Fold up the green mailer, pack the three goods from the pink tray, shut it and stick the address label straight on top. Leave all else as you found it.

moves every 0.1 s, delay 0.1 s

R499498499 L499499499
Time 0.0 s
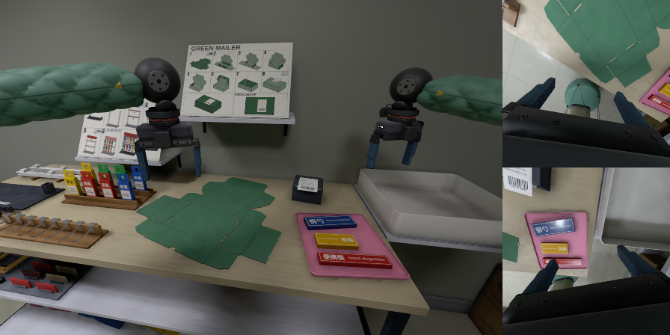C523 R600556393500600500598500519110e679526297 L451553364500600500598500519110e343515300 E490522

B499503498
B495511491
B489523482
B484534474
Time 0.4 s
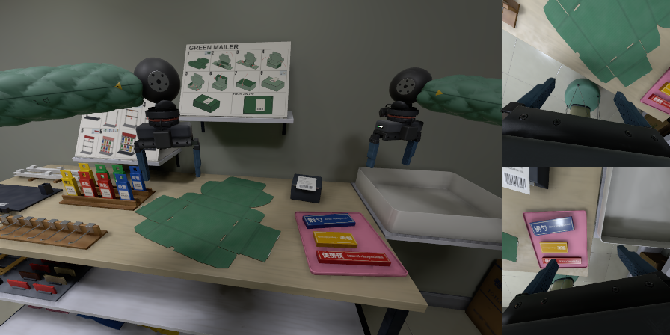C523 R600557393500600499598500519110e678526298 L450554364500600499598501519110e342515299 E490522

B481543467
B478552461
B475558456
B474560455
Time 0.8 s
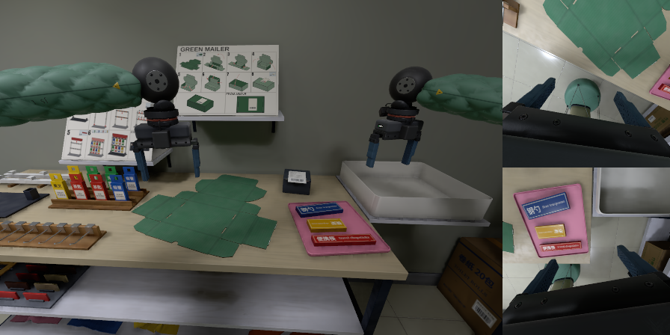C523 R600556393500600500598500519110e679526302 L450553364500600500598500519110e343515299 E490522

B474559455
B475558456
B476555458
B480547464
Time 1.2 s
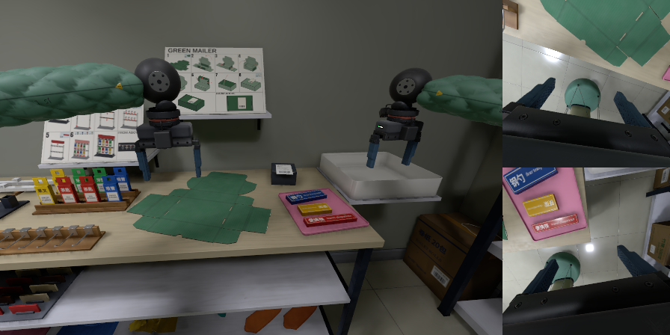C523 R600556393500600500598500519110e680526302 L451553364500600500598500519110e344515300 E490522

B483538471
R501500500 B487528478
B492516487
hold
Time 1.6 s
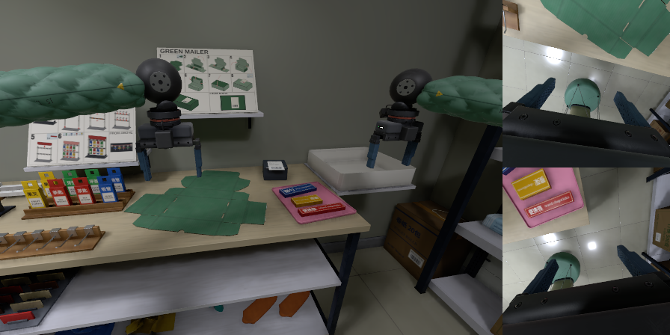C522 R601556394500600500598500519110e679526298 L451553365500600500598500519110e344515302 E490522

hold
hold
hold
hold
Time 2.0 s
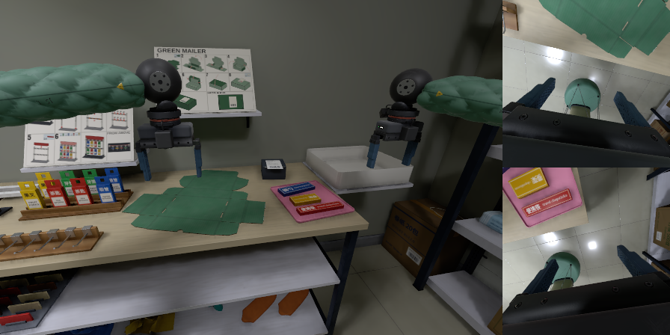C523 R601557393500600499598500519110e678526297 L451553364500600500598500519110e343515301 E490522

hold
hold
hold
L500499499
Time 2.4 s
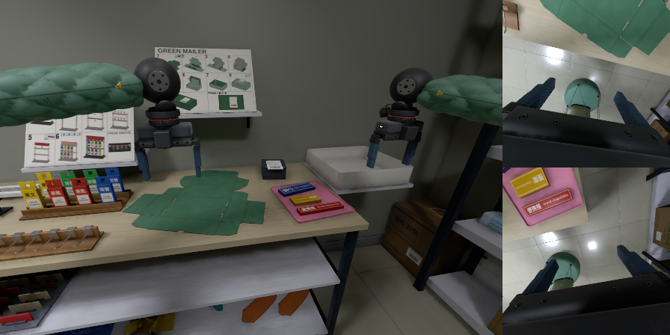C523 R600556393500600500598500519110e679526297 L451553364500600500598500519110e343515301 E490522

hold
hold
E507509
E519522
E525529
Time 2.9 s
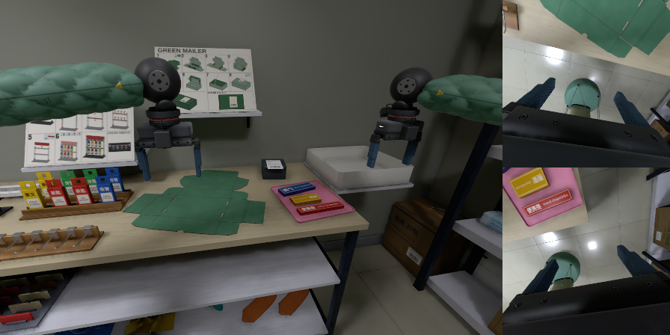C523 R601556393500600500598500519110e679526296 L451553364500600500598500519110e343515301 E490523

E520523
L499499499
hold
hold
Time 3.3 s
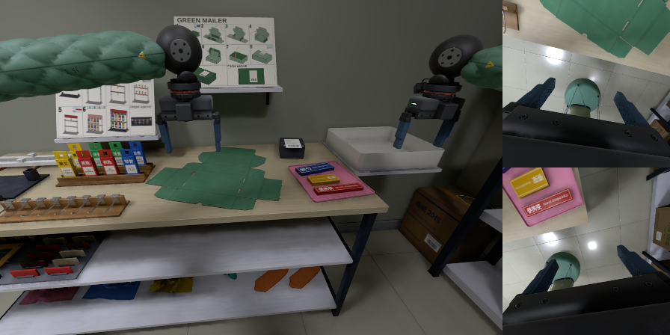C529 R615554384500600500599500510110e684524281 L463551369500600500599500511110e350513315 E495528

hold
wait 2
R476494504500508510460 L515496495495494491460
R453490509500516520460 L531494492489488482460
R442489512500520524460e493492514 L538494491487485478460e503519511
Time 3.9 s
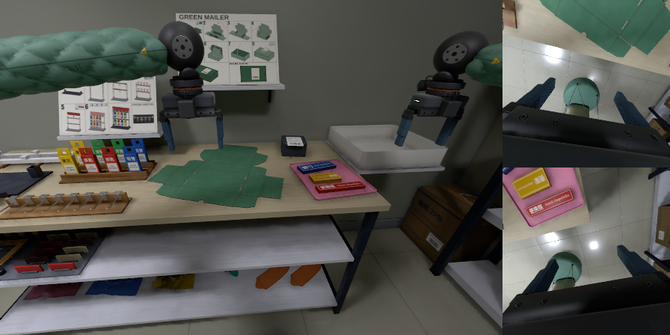C529 R612553385495600500600505506110e684523282 L466550368504600497599496513107e350513316 E495529

R442488512500521525460e494494512 L538492492486484478460e502519510
R444482511497521525460e493494513 L537486493485483478460e503519510
R447478510493521525460e493496515 L535481497484482479460
R448476510491522526469e493495514 L534478499483482480460
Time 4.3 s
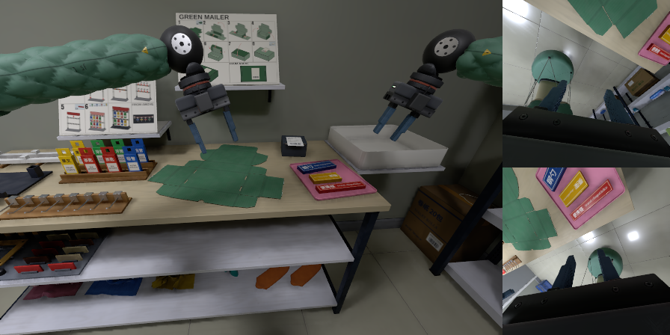C529 R589548389462592504590538477031e682521285 L482547366536592483588472538070e351520319 E495529

R450475510491522525500e493496513 L532477501483482481500
R454472511489521525500e492495514 L529475505483482481460
R458470512486520524500 L524473510482481482462
R461469513485519524500 L521472513481482484500
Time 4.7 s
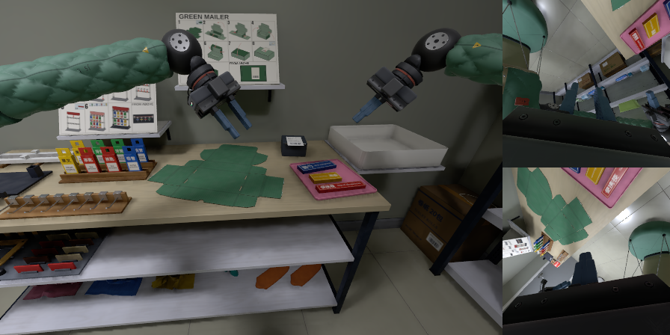C529 R568538394434575508560559446000e679519289 L496538367565572477565463567030e351526322 E495529

R463469513485519524500 L520472514482482484500
R468470513484517522500e492495514 L516474517482482485500
R472470514483516521500e491493514 L511474521482483486500
R474471515482515521500e491495515 L509474524482484487500
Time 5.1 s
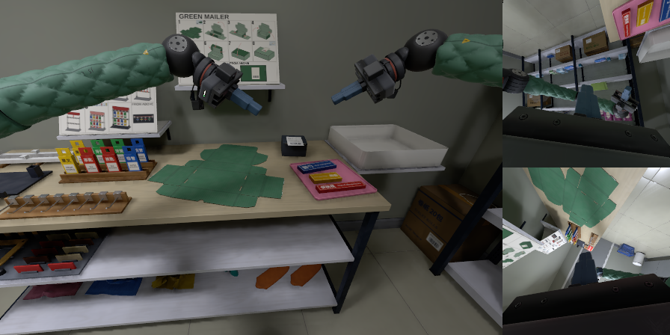C529 R555528399417555512527558423000e677517293 L504529373583552480539471587000e351531323 E495529

R474472516481515521500 L508475526481483486500
R472466523474519526500 L505470539476477483500
R469461529468522531500 L499468553470473481500e502502502
R471464532466520531500 L492472560469473481500e502498501
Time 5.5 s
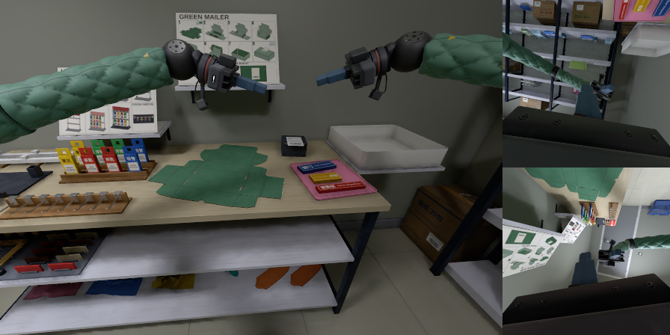C529 R544516406408532520492535407000e673515298 L508518384595529491511492599000e351533324 E495529

R475470534466518531500 L486477563470473481500e503494501
R479478533468516528500 L480485561473475483500
R480484532469514526500 L475491561474476485500
R481490529472512523500 L471497557476478486500
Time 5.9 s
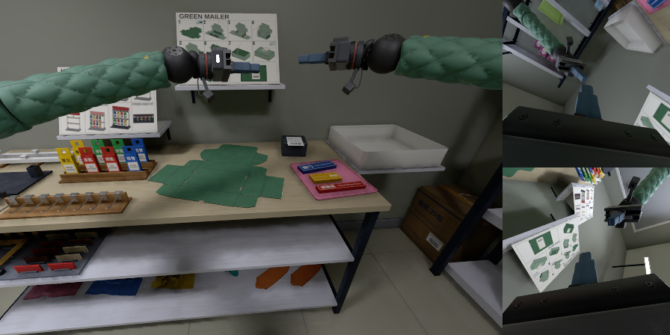C529 R532502422408504539461469413000e667511306 L502507413597503526475542587000e351529322 E495529

R481495528473511522500 L468501556477478486500
R482498526474511520500 L465506552479479487500
R482503525474510519500 L464508549480480488500
R482505525473510520500 L460511549479479488500
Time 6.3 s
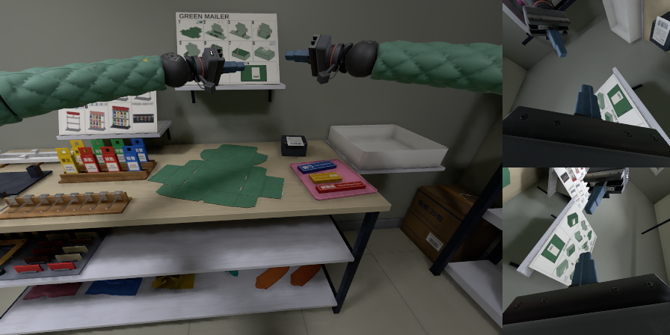C529 R524500434416496554466427441000e661511315 L489508437584498554465573558000e352521320 E495529

R484511526472511521500 L457514547478479487500
R485515525471512521500 L453518544478478486500
R486520524469513522500e479519531 L449523543476476485500
R488524523467515524500e479522531 L447527538475475484500
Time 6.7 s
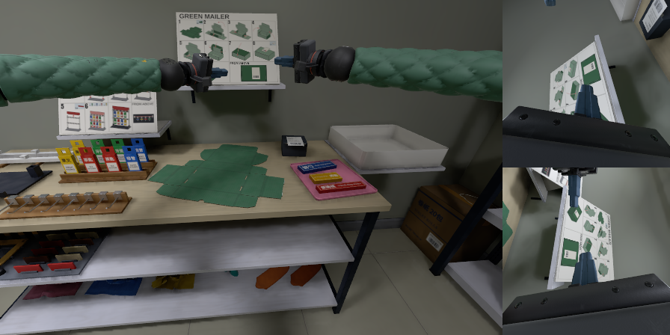C529 R518504444425497566483404476000e653513325 L474513455567502574469591527000e355508317 E495529

R492532522464517525500e478521530 L443531534473473483500
R494536517463519525500e478518527 L444536526473473482500
R496541513462521525500e478516525 L443538519472472482500
R497538506467519521500e480512521 L452534510476475485500e555455503
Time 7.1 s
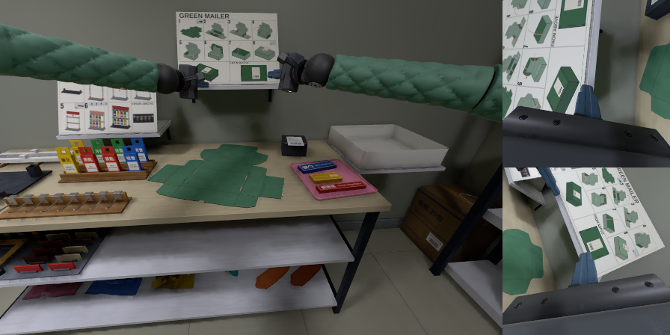C529 R514518455443515581522408532000e646520334 L449528471537521591496598479000e366488313 E495529

R499530501475516516500e484508516 L458530506481479489500e541474507
R496530501479513511500e487506512 L462534507483482490500e524495511
R494531500479513511500e487505512 L469530502484484490500e514502510
R499526495479514512500 L474524495484484490500e503509510
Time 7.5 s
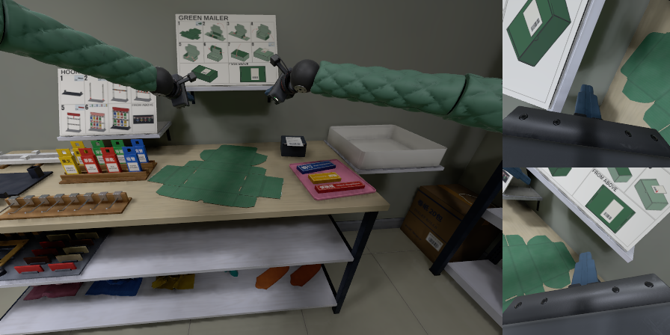C529 R512533457457537582553437556000e640524341 L432541475515542589525586455000e378476314 E495529

R502526486477517512500 L478522486483483489500e487524512
R502531481474519512500 L478526481481481488500e472540514
R499536481473520511500 L476531481479480488500e468551517
R498538482472521510500 L474533482479480488500e470555518
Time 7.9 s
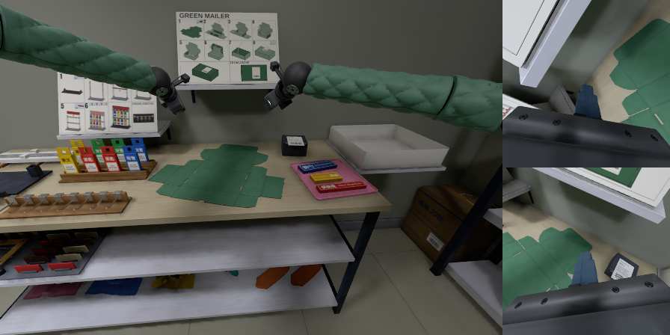C529 R513544454466554577573463558000e637524343 L423551472504559581547570446000e373482314 E495529

R498536476473522508500 L478531478479480489500e476552516
R499532468473523506500 L482526471478479490500e482547514
R500529463473523505500 L486522466478480491500e492533513
R501528462472523504500 L487521465478480491500e500520511
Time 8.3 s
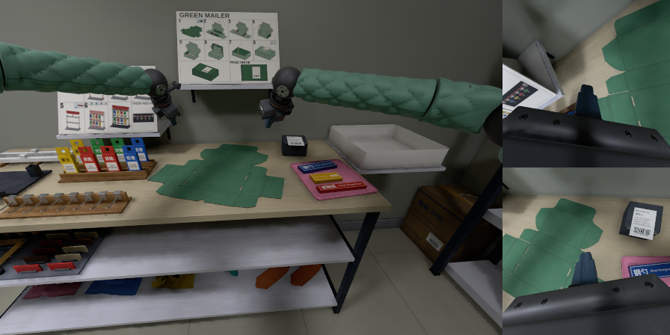C529 R513562442481581556593497536000e632525346 L414566461495583555576539448000e361501317 E495529

R501525459472523502500 L490518464477480491500e505512511
R501520455473523498500 L494513462476480492500e508509512
R501516453473522496500 L497511460475481493500e508508511
R501515458474521496500 L498510463477483494500e509510513
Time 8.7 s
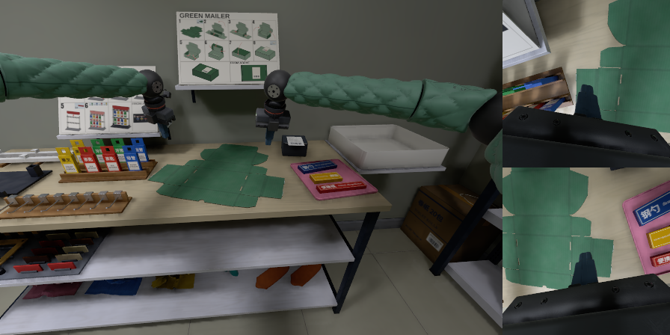C529 R513572428491595529600508505000e627525350 L409574448495596528591515462000e358505318 E495529

R504519491483514497500 L504516495485489496500e522518526
R508526530 L511525531494495499500e541527544
R511535553498501500500 L516535552e552535551
R511540553 L516538551500500501500e552539548
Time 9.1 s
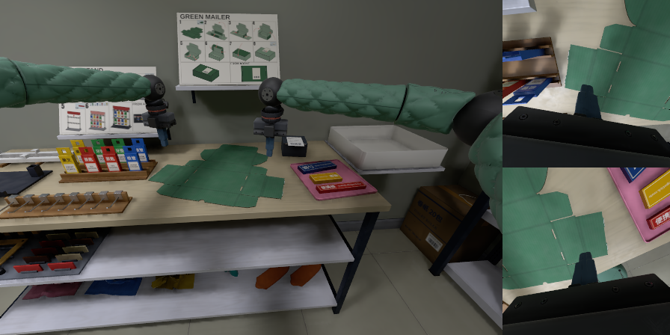C529 R515582422501600501598500479000e622528354 L411582444501600500598499479000e365510326 E495529

R508544540 L512544539e544542539
R505547526 L508547526e535542531
R503534513 L503534513
R501512505 L501511504
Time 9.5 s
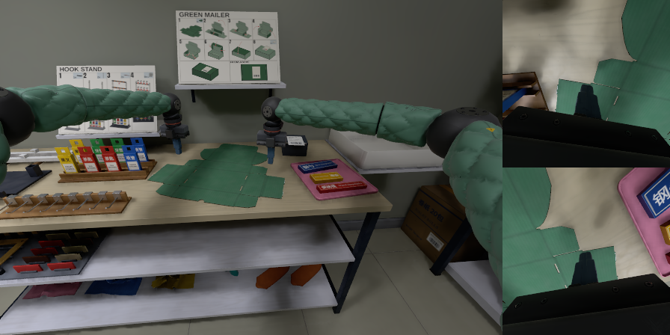C529 R518599438500600499598500479000e615538358 L415599459501600499598499479000e380524339 E495529

hold
hold
L500499500
hold
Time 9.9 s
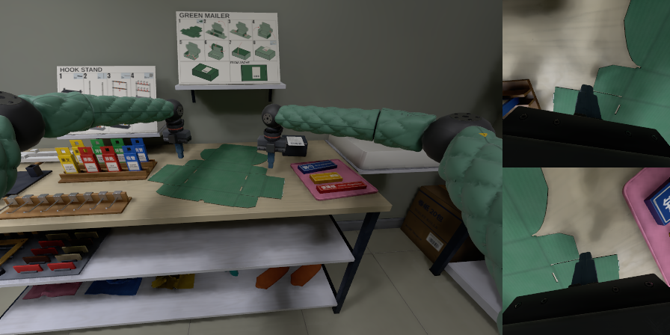C529 R518605441500600500598500479000e615539358 L415605462500600500598500479000e380526341 E495529

R500505499 L500505499
R500516497 L500516497
R499522496 L500521496
R498517495 L500516495
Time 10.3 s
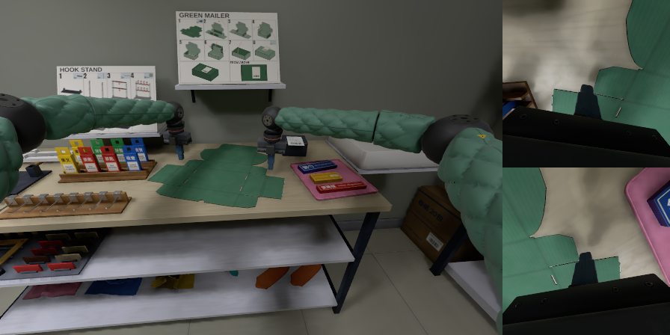C529 R518608440500600500598500479000e615541359 L416608462500600500598500479000e380528341 E495529

R498506494500499500500 L499507489500499500500e502507502
R499500491500497500500e496503502 L499501479500497500500
R500500490500495500500 L499500471500495500500
R501500492500494500500 L499500469500494500500
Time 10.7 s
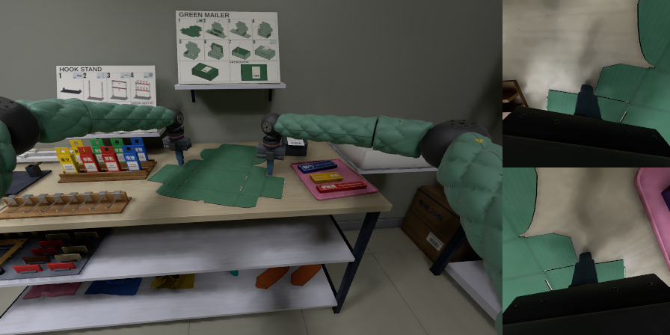C529 R518613438500600500598500481000e616543358 L415613458500600500598500481000e377527338 E495529

R503500495500493500500 L499500468500493500500
R504500496500492500500 L500500467500492500500e485496489
R504500496500491500500 L500501464499491500500e483499488
R504500495500491500500 L501501464499491500500e479509488
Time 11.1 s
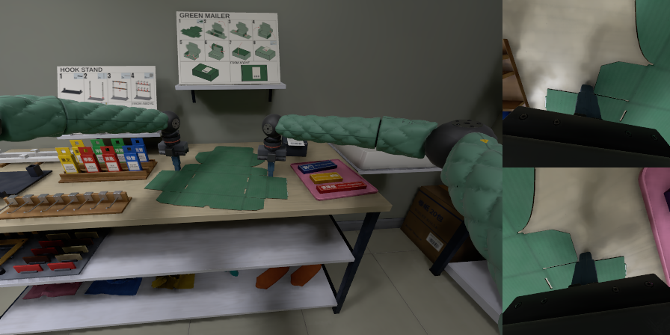C529 R518613436500600500600500491000e618543358 L416613445500600501600500491000e367522331 E495529

R503500495500491499500 L501500464499492500500
R502500495500492499500 L501500467499493500500
R502500495499493500500 L502500469499493500500
R502500496499494500500 L502500473500494500500
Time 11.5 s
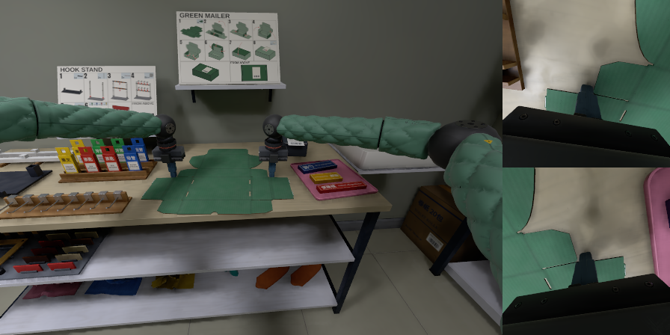C529 R519613435500600501600500504000e619543357 L416613431500600500600500504000e357521323 E495529

R501498497500496500500 L502499480500496500500
R501494498500498500500 L501495490e502500502
R494487496501498500540 L506487489501499500500e502495500
R481478490502497500540 L516475475506500500500e494485488
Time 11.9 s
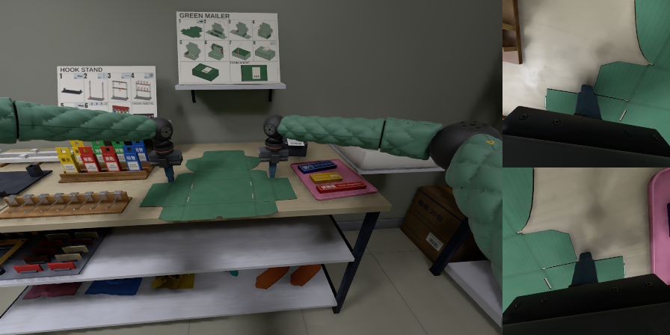C529 R520613434500600500599500510000e620543357 L417613424500600501599500510000e353519319 E495529

R467476482504495501540 L525473458510500501500e487481479
R457483477505494501540e478493509 L531479446512500501500e487481478
R454494476505494501540e474497512 L534489443512500501500e489490483
R453499478504494501540e472501512 L535494444511500501500e486506488
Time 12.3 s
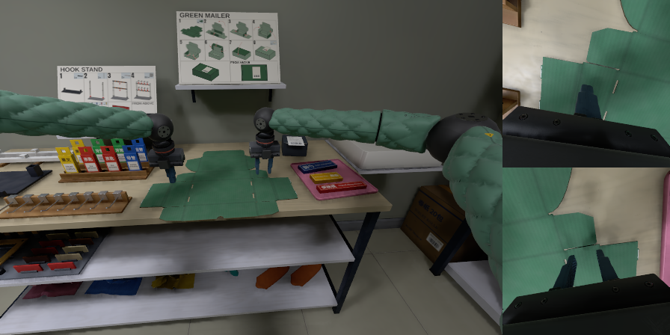C529 R508604428499600505599500517046e616539358 L426604408498599513599500511000e347510309 E495529

R455503479504494501536e472504512 L535495445511500501500
R459512479505494501500e475509511 L535495443512500501500
R470518484504495501500e480512509 L537494443512500501500
R487517491 L540500446511500501500
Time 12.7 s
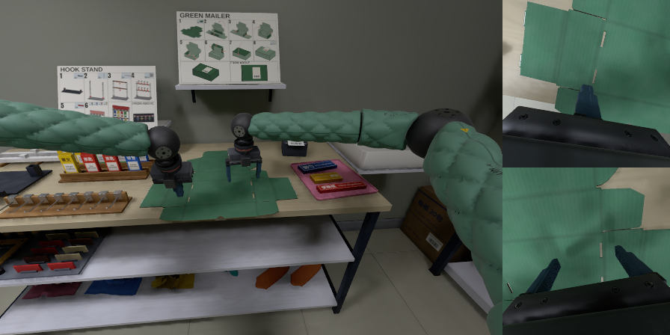C529 R489607419497599512597500525103e606538362 L441602385496595530599500511000e343508303 E495529

R498516498 L545509451511501501500
R502515500 L547520460511500501500
R502516500 L540529475509500500500
L521534500505500500500e522519532
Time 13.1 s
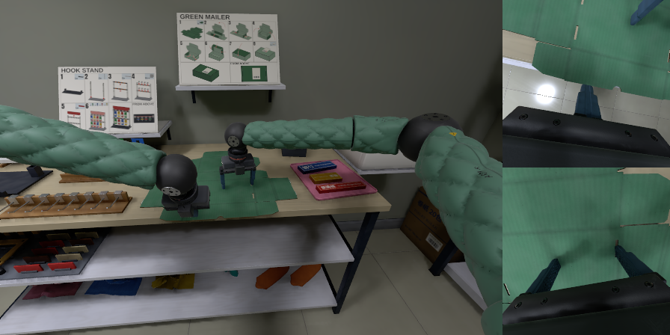C529 R485612418496599513596500528102e604541365 L459605366495589546599500510000e351506312 E495529

R501517500 L504530516
L498519520
L498503515
L499487509
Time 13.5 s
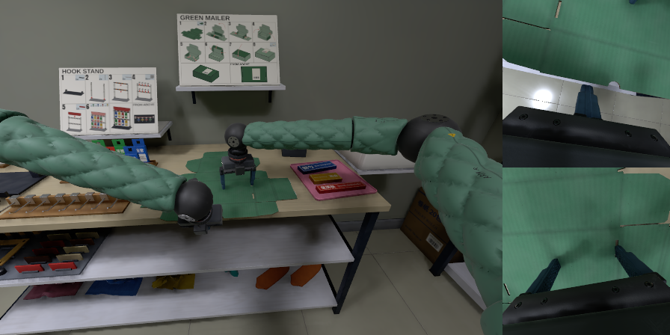C529 R485612418496599513596500527102e603542365 L464617369495586550599500510000e357513321 E495529

L499474507e498486492
L499467512e498482490
L499465519e498484490
L499468525e499488493
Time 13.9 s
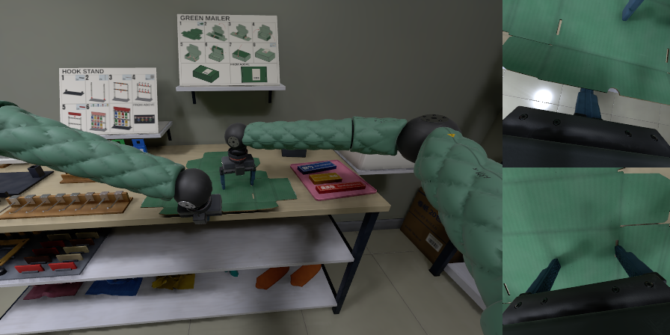C529 R485612418496599513596500527102e603542365 L463610373495587550599500510000e356509319 E495529

L498474529500500500500e500492496
L498480533499500500500e503496501
L498489533498500500500e504499504
L497498531
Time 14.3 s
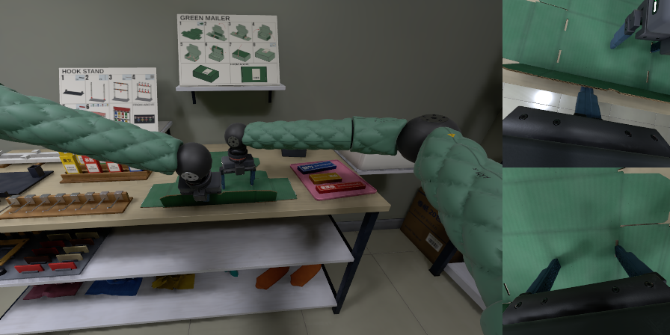C529 R485612418496599513596500527102e603542365 L462600382495587549599500510000e356504317 E495529

L498508524499500500500
L498514519498500500500
L499518513498500500500
L499519508498500500500e505512510
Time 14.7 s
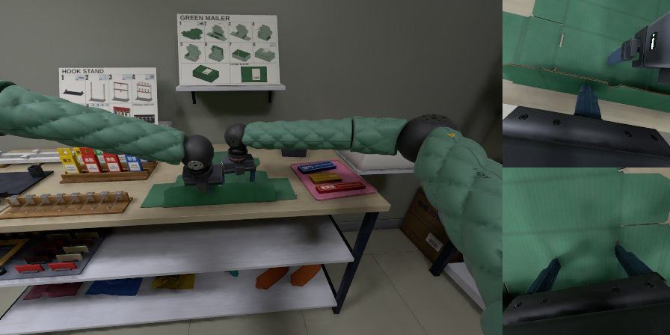C529 R485612418496599513596500527102e603542365 L461601393495588546599500510000e358507320 E495529

L500517505498500500500e505510509
L500515503497500500500e504509508
L500516502496500499500e502510507
L500518501
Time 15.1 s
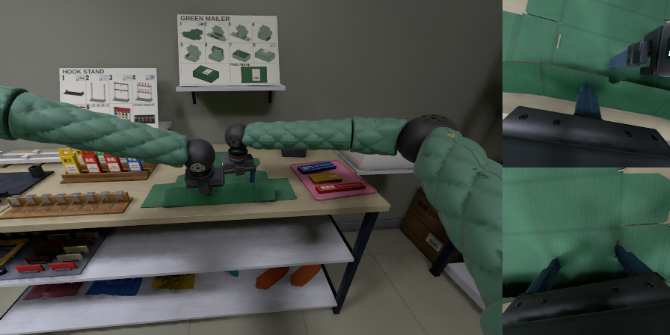C529 R485612418496599513596500527102e603542365 L461606397495589545599500510000e359509322 E495529

L500519500
L500521500
L500522499
L500523499
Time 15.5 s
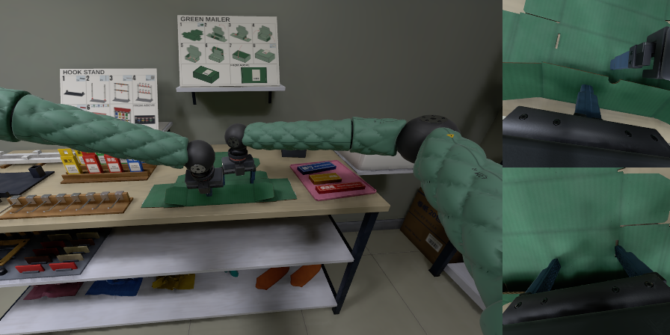C529 R485612419496599513596500527102e603542366 L461607398496589545599500511000e359510323 E495529

L500523498
hold
hold
hold
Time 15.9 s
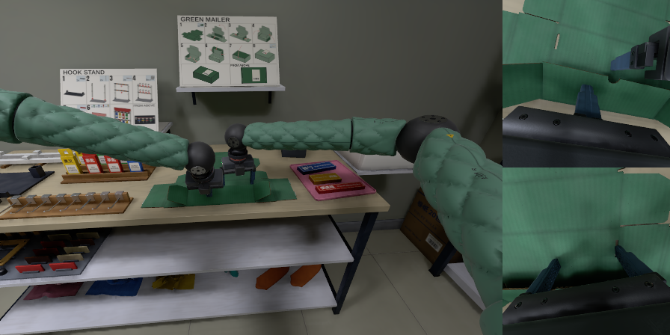C529 R485612419496599513596500527102e603542366 L461608399495589546599500511000e359511323 E495529

hold
hold
hold
hold
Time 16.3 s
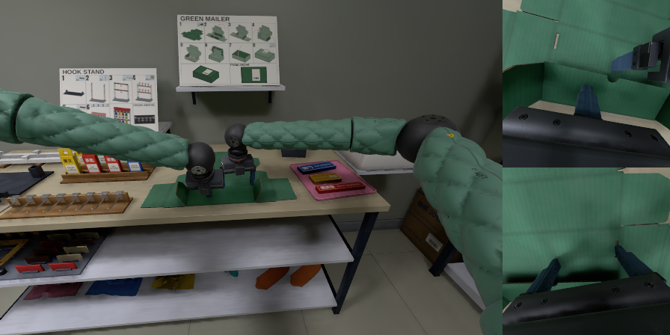C529 R485612419496599513596500527102e603542366 L461609399496589545599500511000e359511323 E495529

hold
hold
L494491495497500500522e496496495
L486468495e488486483
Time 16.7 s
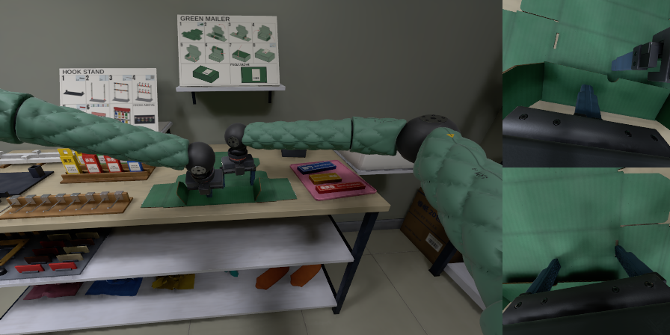C529 R485612418496599513596500527102e603542366 L461609399496589545599500511000e359511323 E495529

L468457502498500500500e474487471
L454463507498498499500e469495468
L451478514496486496500e478501479
L459489521493472494500
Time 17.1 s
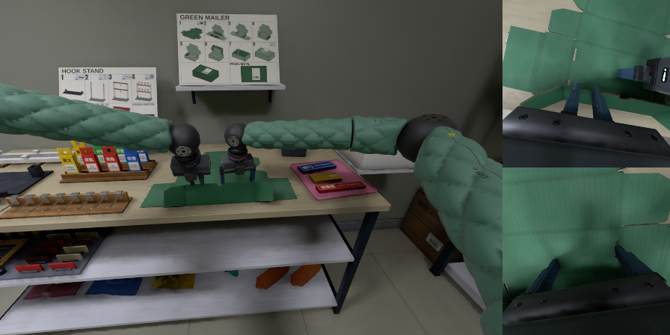C529 R485612418496599513596500527102e603542365 L449595399496591542599499511022e350506311 E495529

L470495528492465492500
L475499532492464492500e511507516
L476504533492463492500e514508519
L476507533492463492500e515511520
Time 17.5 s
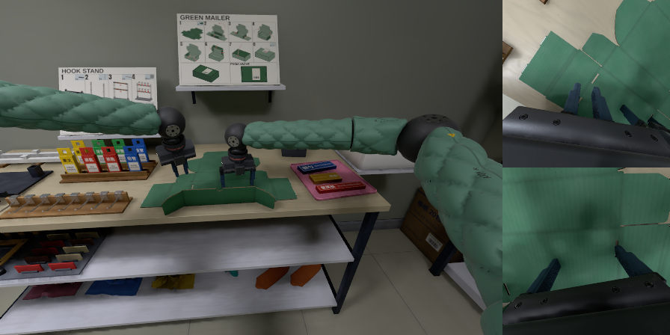C529 R485612418496599513596500527102e604542365 L434593409490595529583492555022e349508312 E495529

L475513531492463491500e513517520
L475517528492463491500e511519519
L476521526492464491500e510522519
L478525524492465492500e510524519
